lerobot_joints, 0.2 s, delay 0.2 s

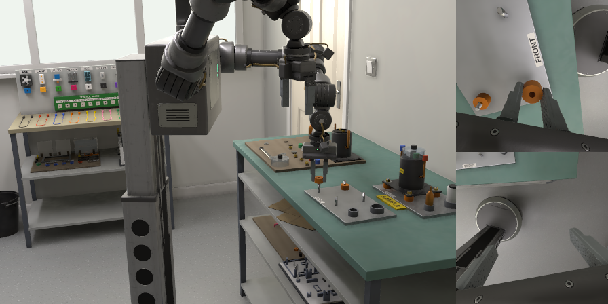R joints -28 139 49 130 -65 37 141, 389 -300 392, 0 0 -100, 50 -87 0, 110. L joints 89 6 -113 96 -67 -3 82, 474 56 71, 0 0 -100, -99 13 0, 27. Torso joints 828. Base. Camera 360 -1677 666, -11 95 -28, 99 10 -3
{"right_j1.pos": -27.8, "right_j2.pos": 139.3, "right_j3.pos": 49.3, "right_j4.pos": 130.4, "right_j5.pos": -65.4, "right_j6.pos": 36.5, "right_j7.pos": 141.3, "right_grip.pos": 100, "left_j1.pos": 89.4, "left_j2.pos": 5.8, "left_j3.pos": -112.7, "left_j4.pos": 95.6, "left_j5.pos": -67.4, "left_j6.pos": -2.6, "left_j7.pos": 81.8, "left_grip.pos": 25, "t1.pos": 828.3, "forward.pos": 0.0, "left.pos": 0.0, "turn_left.pos": 0.0}

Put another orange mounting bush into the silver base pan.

{"right_j1.pos": -27.8, "right_j2.pos": 139.4, "right_j3.pos": 49.3, "right_j4.pos": 130.4, "right_j5.pos": -65.4, "right_j6.pos": 36.6, "right_j7.pos": 141.3, "right_grip.pos": 100, "left_j1.pos": 89.1, "left_j2.pos": 7.3, "left_j3.pos": -113.0, "left_j4.pos": 96.4, "left_j5.pos": -67.1, "left_j6.pos": -3.2, "left_j7.pos": 81.0, "left_grip.pos": 22, "t1.pos": 828.4, "forward.pos": 0.0, "left.pos": 0.0, "turn_left.pos": 0.0}
